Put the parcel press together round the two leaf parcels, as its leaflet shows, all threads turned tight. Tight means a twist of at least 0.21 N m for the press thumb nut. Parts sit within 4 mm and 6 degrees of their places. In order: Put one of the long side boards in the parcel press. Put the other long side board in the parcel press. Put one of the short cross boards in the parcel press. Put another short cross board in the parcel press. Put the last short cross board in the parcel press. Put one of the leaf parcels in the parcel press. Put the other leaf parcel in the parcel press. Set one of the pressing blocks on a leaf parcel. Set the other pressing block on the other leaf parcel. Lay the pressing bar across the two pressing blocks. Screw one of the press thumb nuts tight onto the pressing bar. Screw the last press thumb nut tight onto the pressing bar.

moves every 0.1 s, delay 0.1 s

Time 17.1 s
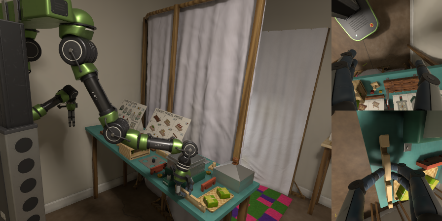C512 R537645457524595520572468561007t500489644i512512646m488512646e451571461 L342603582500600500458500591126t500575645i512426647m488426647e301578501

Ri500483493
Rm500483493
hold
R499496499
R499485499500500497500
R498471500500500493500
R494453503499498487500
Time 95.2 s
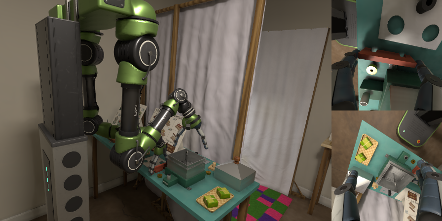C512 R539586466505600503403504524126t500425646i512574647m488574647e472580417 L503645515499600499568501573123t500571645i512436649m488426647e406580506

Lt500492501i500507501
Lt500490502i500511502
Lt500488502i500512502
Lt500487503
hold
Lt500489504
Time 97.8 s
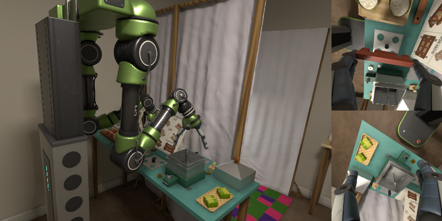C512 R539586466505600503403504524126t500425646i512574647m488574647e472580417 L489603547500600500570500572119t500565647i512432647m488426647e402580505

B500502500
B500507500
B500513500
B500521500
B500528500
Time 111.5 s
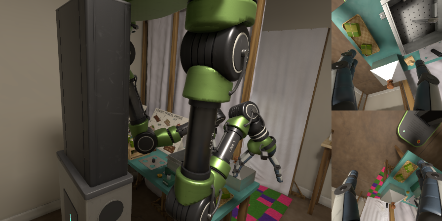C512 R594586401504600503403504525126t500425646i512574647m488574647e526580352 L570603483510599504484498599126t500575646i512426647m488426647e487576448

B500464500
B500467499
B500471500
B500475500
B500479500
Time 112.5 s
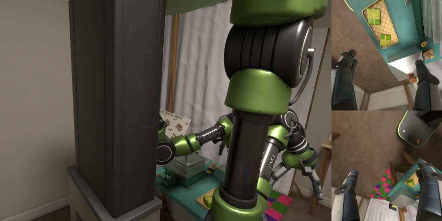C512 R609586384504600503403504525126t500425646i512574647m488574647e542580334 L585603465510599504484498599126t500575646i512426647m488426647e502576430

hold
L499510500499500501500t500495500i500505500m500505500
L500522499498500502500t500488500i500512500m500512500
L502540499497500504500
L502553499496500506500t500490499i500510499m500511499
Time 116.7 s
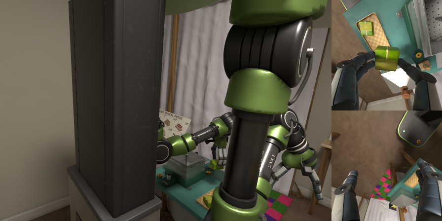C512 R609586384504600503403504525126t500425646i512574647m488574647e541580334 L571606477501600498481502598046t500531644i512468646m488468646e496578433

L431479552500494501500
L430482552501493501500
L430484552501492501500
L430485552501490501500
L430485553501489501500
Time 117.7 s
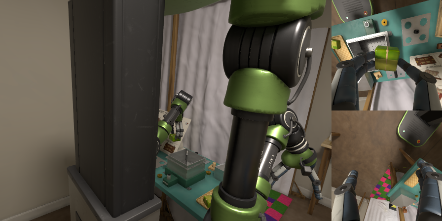C512 R609586384505600503403504525126t500425646i512574647m488574647e542580334 L518592521501600498456502590046t500531644i512468646m488468646e486578443

L431497552502483502500
L438509547502484501500
L448523538501486501500
L462532527501490501500
L477533516
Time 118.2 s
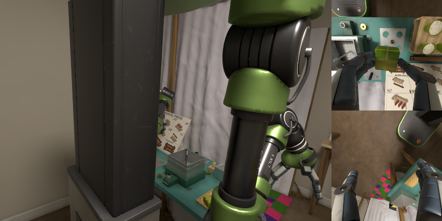C512 R609586384505600503403504525126t500425646i512574647m488574647e541580334 L494594540501600499438501579046t500531644i512468646m488468646e483576452

L488527508501497501500
hold
L498507500501499500500
hold
Lt500478494m500521494
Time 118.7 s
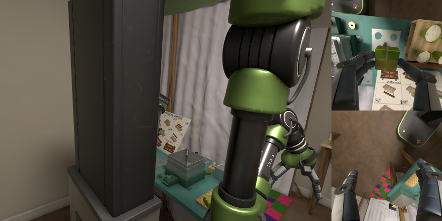C512 R609586384505600503403504525126t500425646i512574647m488574647e541580334 L490603543500600500435500576046t500531644i512468646m488468646e482576451

hold
hold
hold
hold
L501498498
hold
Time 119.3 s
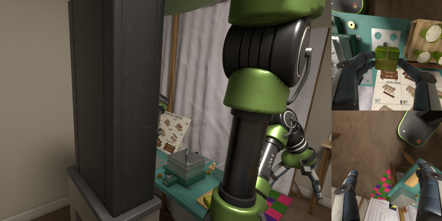C512 R609586384505600503403504525126t500425646i512574647m488574647e542580334 L490603543500600500435500576046t500531645i512468646m488468646e482576451

hold
hold
hold
B500501500
B500506500
L499499499 B500512500
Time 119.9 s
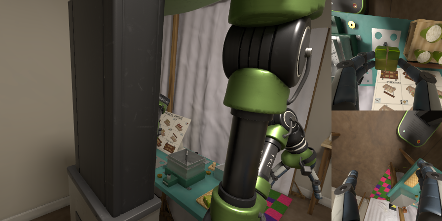C512 R608586384504600503403504525126t500425646i512574647m488574647e541580335 L490603544500600500435500576046t500531645i512468646m488468646e481576452

B500519500
B500526500
B500532500
B500537500
B500542501
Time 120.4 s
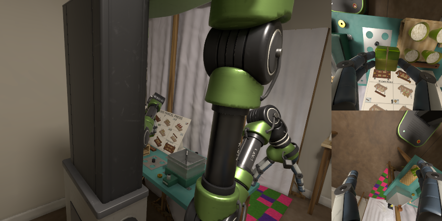C512 R598586396504600503403504525126t500425646i512574647m488574647e531580347 L480603555500600500435500576046t500531645i512468646m488468646e471576463

B500547501
B500552500
B500556500
B500559500
B500562500
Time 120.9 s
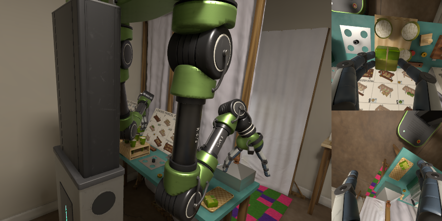C512 R579586418505600503403504525126t500425646i512574647m488574647e512580369 L460603577500600500435500576046t500531645i512468646m488468646e452576485

B500564500
B500565501
B500566501
B500567500
B500567500
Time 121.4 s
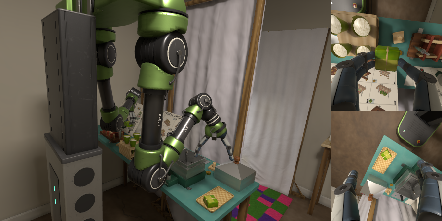C512 R555586446505600503403504525126t500425646i512574647m488574647e488580396 L436603605500600500435500576046t500531645i512468646m488468646e428576513

B500566501
B500564501
B500561500
B500558500
B500555500
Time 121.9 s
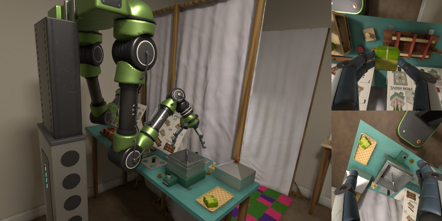C512 R532585473505600503403504524126t500425646i512574647m488574647e466580423 L413603631500600500435500576046t500531645i512468646m488468646e405576539

B500551500
B500547500
B500542501
B500536501
B500530500
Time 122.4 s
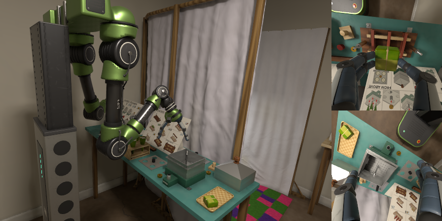C512 R516585492505600503403504524126t500425646i512574647m488574647e449580441 L396603650500600500434500575046t500531645i512468646m488468646e389576558

B500524500
B500518500
B500512500
hold
hold
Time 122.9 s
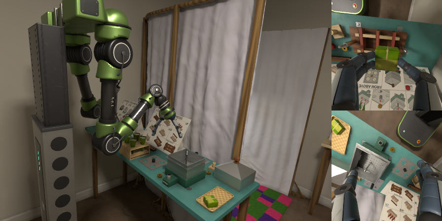C512 R510585498505600503403504524126t500425646i512574647m488574647e444580448 L391603657500600500434500576046t500531645i512468646m488468646e383576564

hold
hold
hold
hold
L500509499
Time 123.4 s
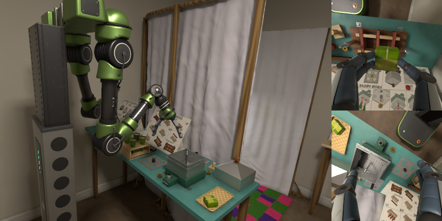C512 R511586498505600503403504524126t500425646i512574647m488574647e444580448 L391603656500600500434500576046t500531645i512468646m488468646e383576564

L501520499
L503536498499500499500
L503547498
L503551498499501499500
L503549499499501499500
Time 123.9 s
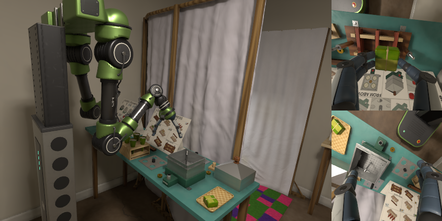C512 R511586498505600503403504524126t500425646i512574647m488574647e444580448 L392617656501600499435502576046t500531645i512468646m488468646e383577561

L502541498
L501531498500500499500
L500518498
hold
hold
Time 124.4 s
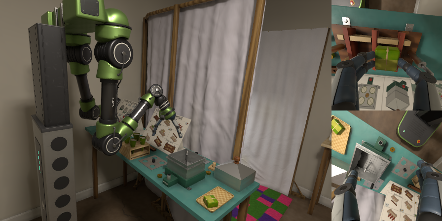C512 R511586498505600503403504524126t500425646i512574647m488574647e444580448 L393629656502600498435503576046t500531645i512468646m488468646e382577560

hold
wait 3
L501501499501499500500
L501503499502498499500
L501507499
L501509499
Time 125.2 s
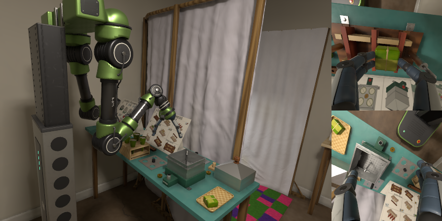C512 R511586498505600503403504524126t500425646i512574647m488574647e444580448 L393631656502600499434502575046t500531645i512468646m488468646e382578560

L500510499
L500510499
L500508499t500479495i500519495m500521494
L500505499
hold
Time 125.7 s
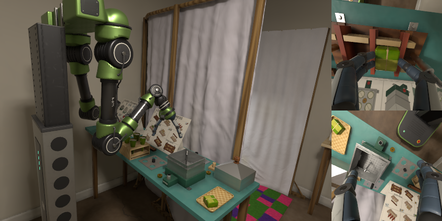C512 R511586498505600503403504524126t500425646i512574647m488574647e444580448 L393635656503600500434502575046t500532645i512469646m488469646e382578559

hold
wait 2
Lt500488498i500509498m500510498
Lt500499500i500500501m500501500
L500498499t500501500i500498500m500499500
L500497499t500503500i500497500m500497500
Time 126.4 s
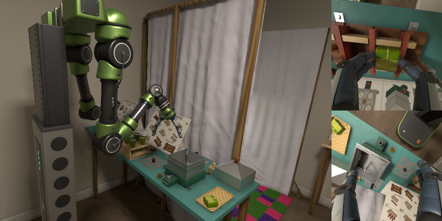C512 R511586498505600503403504524126t500425646i512574647m488574647e444580448 L393635656503600500434502575048t500533645i512468647m488468646e382578559

Lt500503500i500497500m500497500
L499497499t500503500i500497500m500497500
hold
Li500498500m500498500
Lt500501500
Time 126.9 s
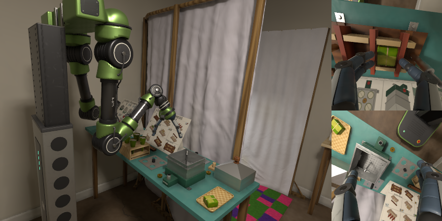C512 R511586498505600503403504524126t500425646i512574647m488574647e444580448 L393634656503600500434502575056t500537645i512464647m488464646e382578559

L500499499
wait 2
R508504491500505500500t500509500i500492500m500492500 L500486499t500503500i500497500m500497500
R518510483501510501500t500512500i500488500m500488500 L501472496
R532518471501518501500t500511500i500489500m500489500 L508458484501504500500t500502500i500498500
R544524462501524502500t500510499i500489499m500490499 L517451470501508500500
R553529453501529502500t500501500i500499500m500499500 L526450454501513500500
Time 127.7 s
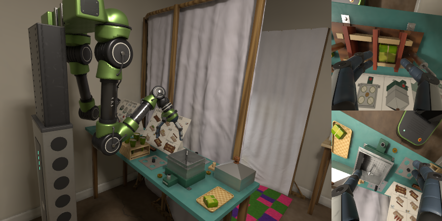C512 R517589492504600503407502536109t500436646i512562647m488562647e444580449 L394625654503600500435502576062t500540645i512461647m488461646e382578556

R559532448500532502500t500510501i500492501m500493501 L532451443501516500500
R562533445500534502500t500504500i500497500m500496500 L537455436501518500500
R563534444500535502500t500510501i500492501m500492501 L539458432501519500500
R562535444500535501500t500499499i500500499m500500499 L539460430501519500500
R562537445499534501500t500504500i500496500m500497500 L539460429501520500500
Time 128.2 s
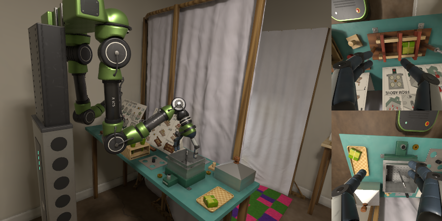C512 R540602471501600503432498573091t500446646i512554647m488554647e455580456 L408607631502600502454499589062t500540645i512461647m488461646e378580539

R559540447499533501500t500497499i500502499m500501499 L539461430501520500500
R555544451499531501500 L538462431501519500500
R546548459499526501500 L535465437500518500500
R535549469499520501500t500499500i500501500 L530469444500516500500
R521545480499513500500 L524476456500513499500
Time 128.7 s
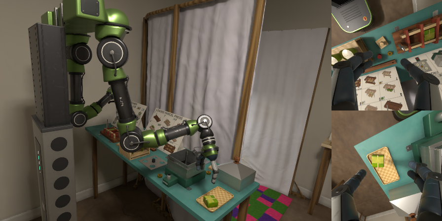C512 R562620451499600503468497595094t500444646i512555646m488555647e474577457 L423591603503600505479496598062t500540645i512461647m488461646e371580532

R510538490 L517482467500509499500
R504524496 L510489479
R500512499 L504494489499503500500
R499504500 L501498496
hold
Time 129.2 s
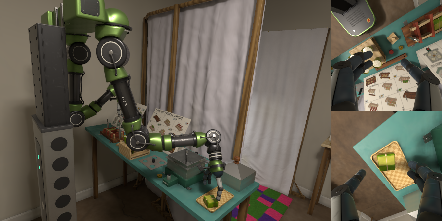C512 R566632448499600503477497597094t500444646i512555647m488555647e476576456 L428586593503600505489496599062t500540645i512461647m488461646e370580533

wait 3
R499499500
hold
L498500501
hold
hold
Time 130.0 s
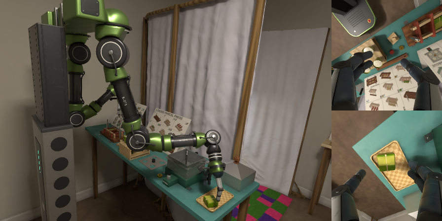C512 R566633448499600502476497597094t500444646i512555647m488555647e476576456 L428586593503600504489496599062t500540645i512461647m488461646e370580533

hold
R499508501t500503500i500496500m500496500
R498517502t500511500i500488500m500488500
R498525502t500511500i500488500m500488500
R499527501t500511500i500488500m500488500
R499525500t500511500i500488500m500488500
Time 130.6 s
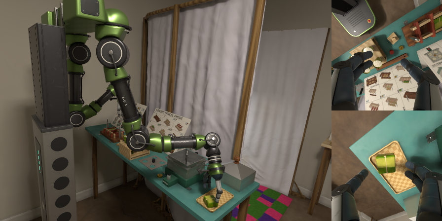C512 R566638448499600502477497597074t500453646i512545647m488545647e476576456 L428586593503600504489496599062t500540645i512461647m488461646e370580533

R499520500t500512500i500488500m500488500
R499512499t500512500i500488500m500488500
Rt500502500i500498500m500498500
R499501500t500509498i500493499m500493499
Rt500517495i500487497m500487497
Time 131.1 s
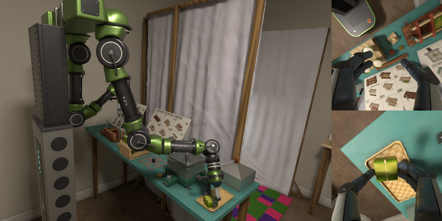C512 R566645448499600502476497597051t500465646i512533647m488533647e477576456 L428586593503600504489496599062t500540645i512461647m488461646e370580533

Rt500524492i500482495m500481495
Rt500522493
Rt500523493i500480495m500480495
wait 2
R499484500
R499468500
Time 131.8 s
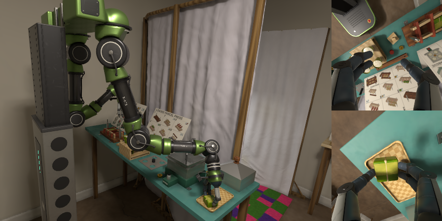C512 R566645448499600503476497597046t500468644i512531646m488531646e477576456 L428586593503600504489496599062t500540645i512461647m488461646e370580533

R499448500500501498500
R496436502501502495500 L498500500
R492431506502504488500
R486432511504508480500
R479439518508513473500
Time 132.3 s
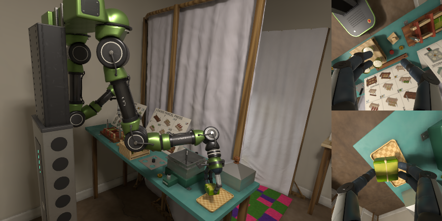C512 R565623449508600503479498598046t500468644i512531646m488531646e470578456 L428586593503600504489496599062t500540645i512461647m488461646e370580533

R472447525513518469500
R465458533519522469500
R460468539524525472500
R457479544529527479500
R455487547533527485500
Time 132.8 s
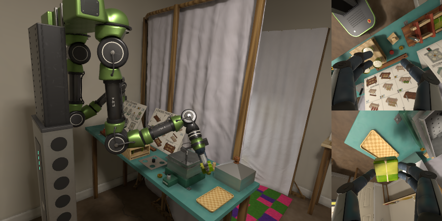C512 R555605462549586514503482598046t500468644i512531646m488531646e445580453 L428586593503600504489496599062t500540645i512461647m488461646e370580533

R454494549535527493500
R453498551537526499500
R452501552537525504500
R451502553537524509500
R451502553536523514500
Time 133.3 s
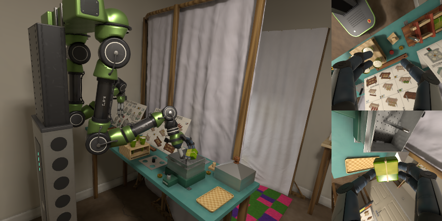C512 R537602484565570530533438571046t500468644i512531646m488531646e431578445 L428586593503600504489496599062t500540645i512461647m488461646e370580533

R452501553535523518500
R452501553534522521500
R452501554532522524500
R452501554530522527500
R453501554527522529500
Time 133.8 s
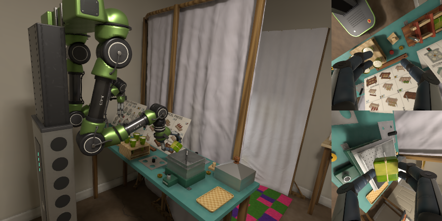C512 R519602506561567542565427522046t500468644i512531646m488531646e429577439 L428586593503600504489496599062t500540645i512461647m488461646e370580533

R453501554524523532500
R454501554520523534500
R455500553515524536500
R456499553509525537500
R458500552502526538500
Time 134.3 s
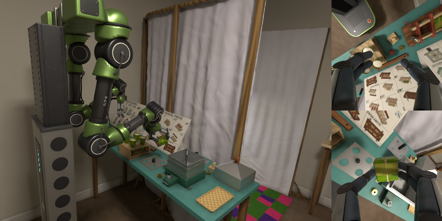C512 R501603528545577545589461477046t500468644i512531646m488531646e436578440 L428586593503600504489496599062t500540645i512461647m488461646e370580533

R459499550495527538500
R463499547487527536500
R467499543479526533500
R469499541477525528500
R470498539478524522500
